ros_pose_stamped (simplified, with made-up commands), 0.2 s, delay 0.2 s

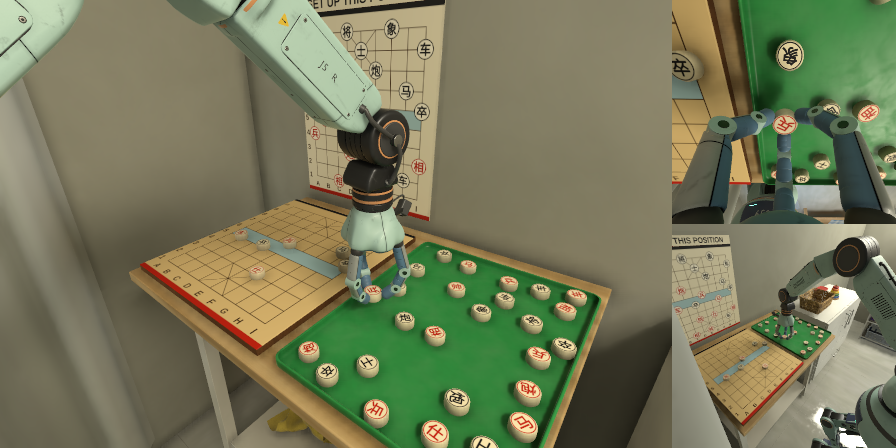R 500 -173 48, 0 0 -100, -63 -78 0, 26, tips 0 -21 146, 19 11 147, -17 10 147. Base. Camera 36 -404 413, 76 49 -43, 52 -85 -4
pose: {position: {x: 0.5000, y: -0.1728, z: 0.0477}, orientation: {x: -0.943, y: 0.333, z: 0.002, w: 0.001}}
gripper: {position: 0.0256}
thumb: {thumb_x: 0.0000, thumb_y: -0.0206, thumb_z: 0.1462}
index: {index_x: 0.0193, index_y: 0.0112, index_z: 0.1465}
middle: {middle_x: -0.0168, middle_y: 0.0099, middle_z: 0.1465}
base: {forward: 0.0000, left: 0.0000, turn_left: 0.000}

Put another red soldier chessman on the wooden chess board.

pose: {position: {x: 0.5047, y: -0.1395, z: 0.0596}, orientation: {x: -0.981, y: 0.192, z: -0.002, w: 0.005}}
gripper: {position: 0.0106}
thumb: {thumb_x: 0.0000, thumb_y: -0.0168, thumb_z: 0.1448}
index: {index_x: 0.0143, index_y: 0.0078, index_z: 0.1445}
middle: {middle_x: -0.0114, middle_y: 0.0065, middle_z: 0.1440}
